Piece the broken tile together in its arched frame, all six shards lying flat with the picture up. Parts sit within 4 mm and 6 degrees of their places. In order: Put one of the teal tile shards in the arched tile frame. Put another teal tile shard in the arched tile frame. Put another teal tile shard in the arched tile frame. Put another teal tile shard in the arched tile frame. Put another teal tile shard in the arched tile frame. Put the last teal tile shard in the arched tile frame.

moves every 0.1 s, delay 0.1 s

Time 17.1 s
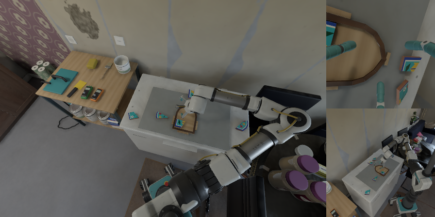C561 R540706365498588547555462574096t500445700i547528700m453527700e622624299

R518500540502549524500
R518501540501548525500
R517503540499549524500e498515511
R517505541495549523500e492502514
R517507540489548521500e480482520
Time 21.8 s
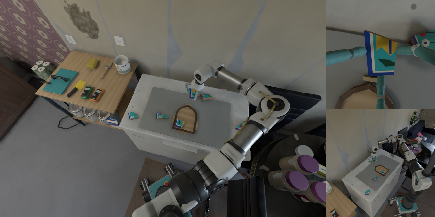C562 R556712393502597523583511446058t500465699i531518700m469518699e614626311

R495494475514488494500
R494493472512486493500e521525479
R492493468509484492500e513497479
R492493466507482491500e507470476
R493494461505480489500e504460474
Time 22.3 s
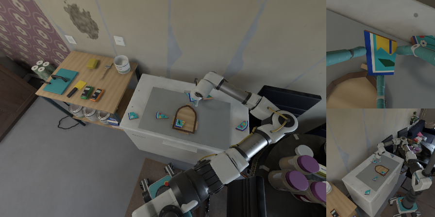C562 R554709384503590544593513467058t500465699i531518700m469518699e624637301

R493496451502475487500e503462471
R491497440499469484500e504468469
R489499433497464482500
R488502432494463482500
R489505441486466485500
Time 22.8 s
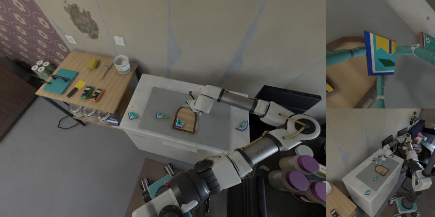C562 R551707363503588548600494506058t500465699i531518700m469518699e626622290

R491507452479471489500
R493510463473475493500
R493512469471478496500i494494498m506498499
R494515473473480498500
R494517477478483499500
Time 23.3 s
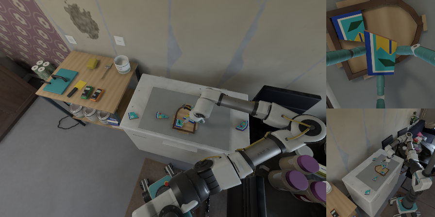C561 R547710341501598522585488551058t500465699i531518700m469518699e625620290

R496520483485488499500
R497520489492493500500
R498515494m504496499
hold
hold
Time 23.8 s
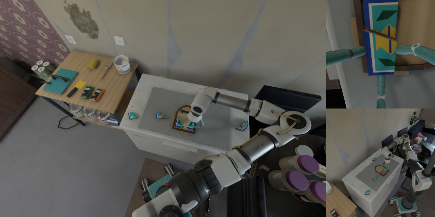C562 R546718333500600500575500566058t500465699i532518699m470518699e625628296

hold
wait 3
R498500500
Ri493496499
hold
hold
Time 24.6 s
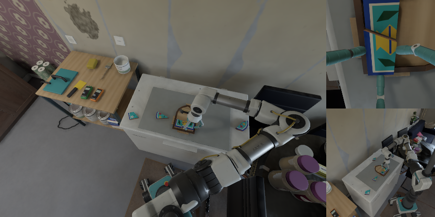C561 R546719333499600500575500566058t500465699i531518699m469518699e625628297

hold
R499501498500499500500
R500503497499498500500
R500505497
R499507498
R498507500
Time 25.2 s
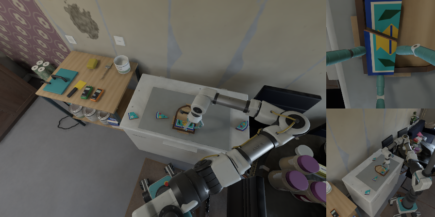C561 R546720332499600499574501567058t500465699i531518699m469517699e625629297

R497506500
R497504501
R497502500
R497502500i494494498m505498499
R498503499
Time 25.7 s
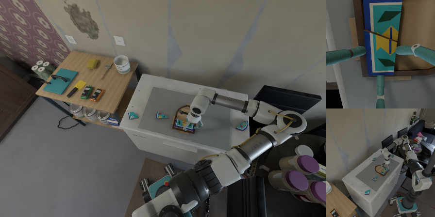C561 R545722333499600499574501567058t500465699i531518699m469517699e625631298

R498504498500500499500
hold
hold
hold
hold
R499501498i494496499e503505498
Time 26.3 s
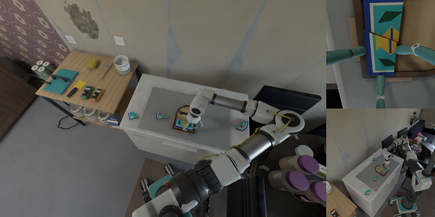C561 R545723333500600499574501567058t500465699i531518699m470518699e625632299

Re505518499
Re506528500
Re506530500
Re504525500
Re504520499
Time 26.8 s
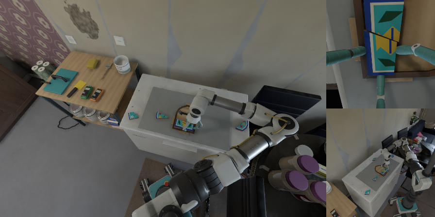C562 R545723332500600499574501567058t500465699i531518699m470518699e626641299

hold
Re502512499
R499500499i493495499m504497499
Re502509499
R499500499
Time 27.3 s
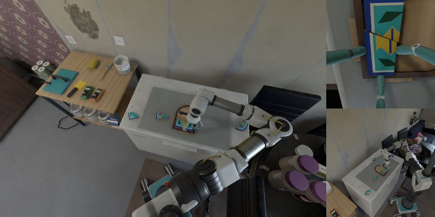C561 R545723333500600499574501568058t500465699i531518699m470518699e627649300

hold
Re502504499
hold
hold
hold
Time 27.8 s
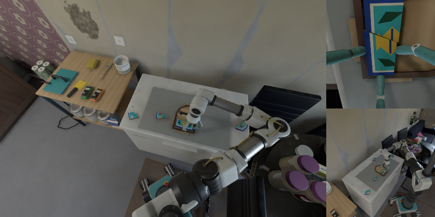C561 R545723332500600499574501567058t500465699i531518699m469518699e627652300

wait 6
R499501499t500503500i496497500m502499500
R499502499t500501500i499500500m501500500
Rt500499500i501500500m499500500
Rt500498500i501501500m499501500
Rt500498500i502501500m498501500
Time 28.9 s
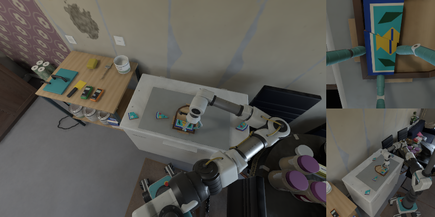C561 R545723333500600499574501567059t500464700i532519700m469518699e627652301

R499498499t500497500i502501500m497502500
R497490499500499500500t500492500i507503500m492505500
R493481500501498500500t500487500i511506500m488507500e497504505
R481475502505494500500t500489500e492509515
R468475504510490501500e483514526
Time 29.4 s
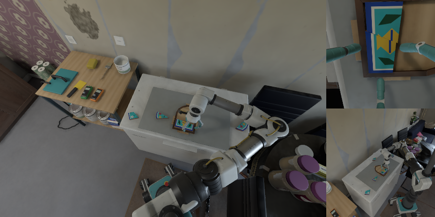C561 R544719333500600500573500568083t500452700i541524700m458524699e627653301

R455478506517486502500e477511533
R447484507522483503500i501501500e474499534
R442488508525482504500e475486532
R438489508527480505500e473486532
R434491510526479506500e468489533
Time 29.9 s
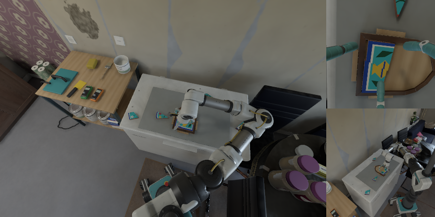C562 R525712338495597523558484580090t500449700i545526700m456526699e617656314

R433495511521479505500
R432498514513479503500
R428499515507477501500
R426501517504477499500
R424503517504477498500
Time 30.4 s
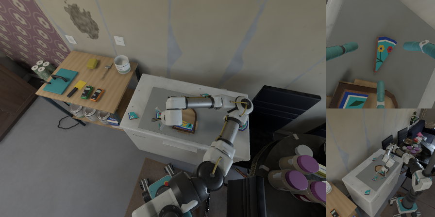C561 R495710345479589541531466589090t500449700i545526700m456526699e598655332

R425505517503477497500
R424507517501477495500e440501524
R427508518496478491500
R429509518490480486500
R437511517485482482500e420495514
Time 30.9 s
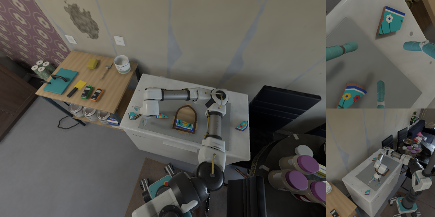C562 R465712352473590534501464593090t500449700i545526700m456526699e571656344

R445513515482485481500e419493508
R457514513482488482500
R467515510484491484500
R478517506489494489500
R487518503494496494500
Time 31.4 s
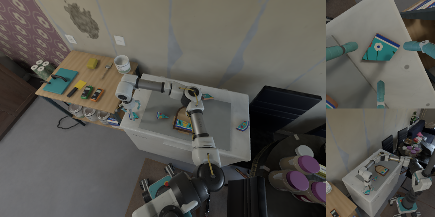C562 R445718357497600504473495596090t500449700i545526700m456526699e538654347

R494513501
hold
R500503499500500500500
hold
R500501499
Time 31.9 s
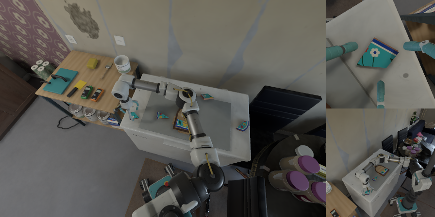C562 R443722357500600500470500595090t500449700i545526700m456526699e531656346

hold
R499503499500501500500t500505500i496497500m504497500
R499508498500503500500
R499512498500504500500t500505500i496497500m504497500
R499514498501504500500t500505500i496498500m504498500
R499512498t500505500i495498500m504498500
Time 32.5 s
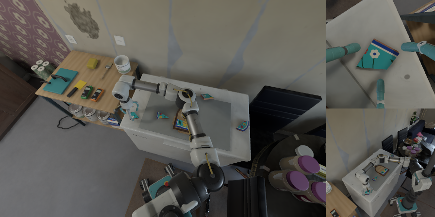C562 R442724357500600500473500596081t500454700i541523700m459523699e531657346

R500510498t500505500i495498500m504498500
R500507498t500505500i495497500m504498500
Rt500505500i496497500m504498500
Rt500505500i496497500m504498500
R499501499t500505500i495497500m504498500
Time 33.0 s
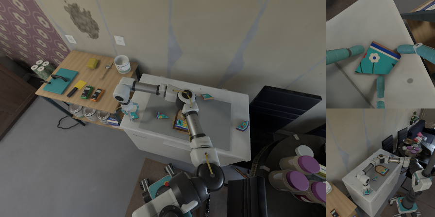C562 R442728357500600501475499597066t500462700i534520700m465520699e531659346

Rt500505500i495497500m504498500
Rt500505500i495497500m504497500
Rt500505500i495497500m504497500
Rt500501500i499500500m500499500
Rt500504499i494497499m506497499
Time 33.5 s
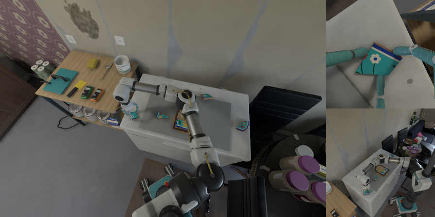C562 R442728357500600501475499597053t500468700i528516700m470518700e531659346

Rt500505498i493497498m508496498
Rt500506499i493496498
Rt500505499
hold
Rm507496499
R501500498
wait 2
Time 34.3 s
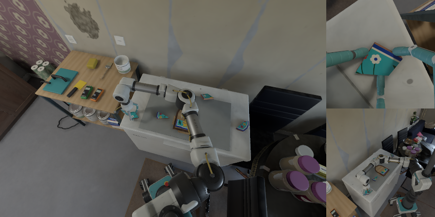C562 R442728357500600501475499597051t500470699i527515700m470518699e531659346

hold
hold
R500499498i493498498
R500496498
R501490499500501500500
R503483499500503500500
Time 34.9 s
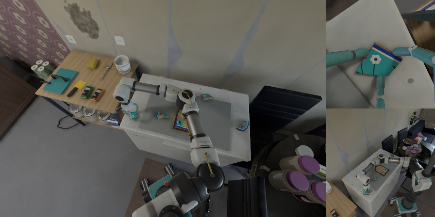C562 R443728357500600501475499597051t500470699i526516699m469518700e531659346

R510476497502510502500
R519472495504518505500
R530472493509527511500
R538475492512533517500
R545480490514539521500
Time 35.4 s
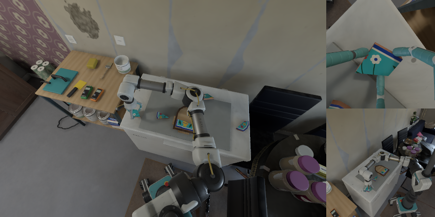C562 R450717356493599508498492600051t500470699i526516699m469518700e540655347

R549483489513543523500
R552486489509546524500
R553489489505548524500
R554491490500549523500
R554493490495550521500
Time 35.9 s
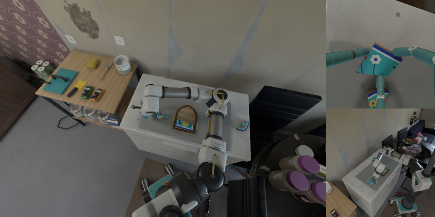C562 R469710354474590535563488577051t500470699i526516699m469518700e572654344

R554494491492550519500e551501478
R554495492490550518500e548498476
R554496493489550517500i495497499m509496498
R554497493489550517500
R554498493490550517500
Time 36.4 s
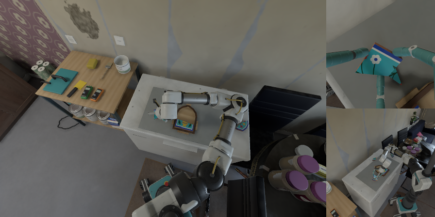C562 R493708352478588543597518513051t500470699i526516699m470518700e593655335

R554499492491550517500
R554500492492550517500
R554502493493550517500
R554503494492550516500
R553504494489550515500t500504499i494498499
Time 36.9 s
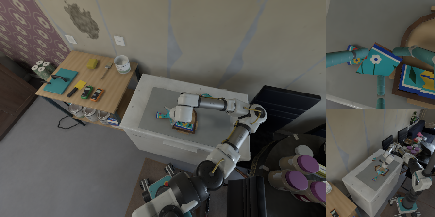C562 R517708350488589545573539443051t500470699i527515699m470518699e611655321

R551505495485550513500
R550507497481549510500
R547508499477547508500
R544511499475544506500
R537513500476538504500
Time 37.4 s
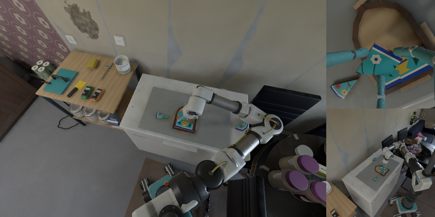C561 R539711348499597525508525404051t500470699i527516699m470518699e624654306

R531515500479531502500
R521517500485521501500
R514518499492514500500
R506514498497507500500
hold
